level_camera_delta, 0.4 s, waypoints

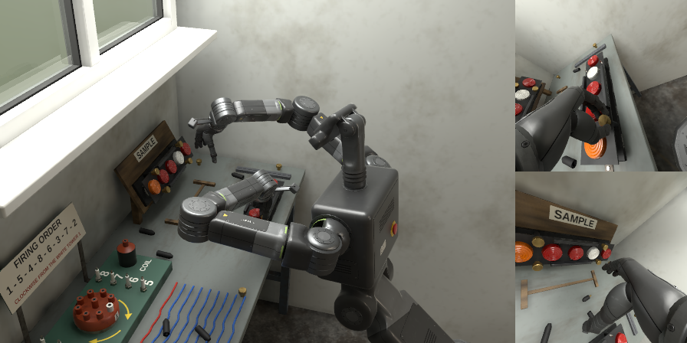R -160 897 1647, 0 100 0, -53 0 85, 96, tips 15 -15 121, 21 109 123, 4 109 124, -12 109 120, -28 106 101. L 46 1058 1495, -1 100 0, 2 0 -100, 16, tips 16 -29 124, 24 -59 125, 6 -60 124, -10 -43 56, -22 -42 51. Base. Camera 1132, 1 51 86, 100 -2 0

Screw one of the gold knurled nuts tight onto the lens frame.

R500501502500500500500t500499500i500501499m500500501l500502499 L507498486504498500494t500498499i500501499m500500500r500500500l501500501 B500500500
